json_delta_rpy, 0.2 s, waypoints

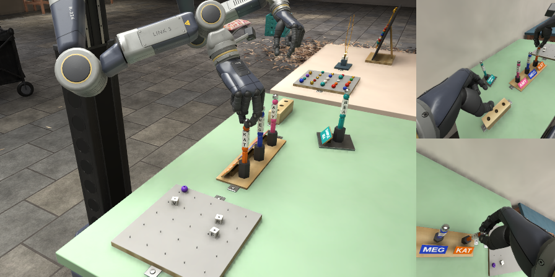R 521 -113 147, 0 1 -100, 94 -34 0, 6, tips 15 35 125, 24 56 126, 7 57 126, -10 42 57, -22 41 52. L 451 302 205, 1 -41 -91, -93 33 -15, 18, tips 15 -23 124, 15 -71 126, 6 -43 74, -10 -40 66, -21 -39 59. Base. Camera 824 -792 487, -45 76 -47, 86 51 0

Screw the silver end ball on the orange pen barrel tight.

{"right": {"position": {"x": 1.2, "y": -0.3, "z": -0.5}, "rotation": {"roll": -0.4, "pitch": 0.4, "yaw": -26.7}, "grip": 0.00, "thumb": {"thumb_x": 0.7, "thumb_y": 9.2, "thumb_z": -2.5}, "index": {"index_x": -1.2, "index_y": -5.0, "index_z": -1.6}, "middle": {"middle_x": -0.4, "middle_y": -5.3, "middle_z": -2.3}, "ring": {"ring_x": -0.1, "ring_y": 0.0, "ring_z": -0.2}, "little": {"little_x": 0.4, "little_y": -0.1, "little_z": 0.1}}, "left": {"position": {"x": 0.1, "y": 0.0, "z": 0.2}, "thumb": {"thumb_x": -0.1, "thumb_y": 0.4, "thumb_z": 0.0}, "index": {"index_x": -0.4, "index_y": 0.6, "index_z": -0.8}, "middle": {"middle_x": -0.1, "middle_y": -0.1, "middle_z": 0.2}, "ring": {"ring_x": -0.1, "ring_y": 0.0, "ring_z": -0.3}, "little": {"little_x": 0.2, "little_y": 0.0, "little_z": 0.1}}, "base": {"forward": 0.1, "left": 0.0, "turn_left": 0.0}}
